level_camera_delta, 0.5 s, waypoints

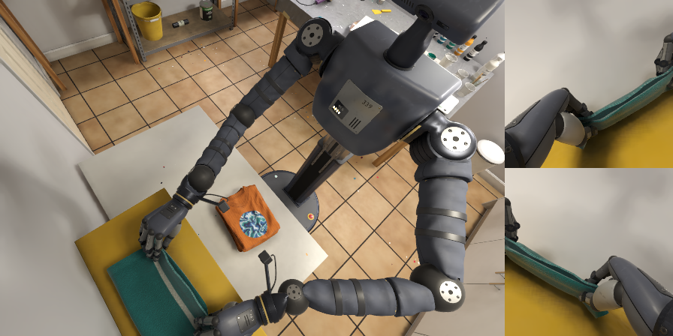R -159 643 65, -30 68 -67, -48 -71 -51, 1, tips 17 35 126, 22 52 126, 9 51 126, -13 47 122, -28 49 109. L -33 640 -83, -71 68 -16, 61 71 35, 3, tips 13 -33 125, 22 -50 126, 2 -52 125, -12 -47 121, -27 -49 110. Base. Camera 1040, 12 89 45, 99 -13 0

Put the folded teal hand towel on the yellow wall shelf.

R506508504504500496499t504543477i496474487m497488493r500501500l500500500 L507509504504500496497t507458479i496523488m502513494r501504498l500500500 B500500500
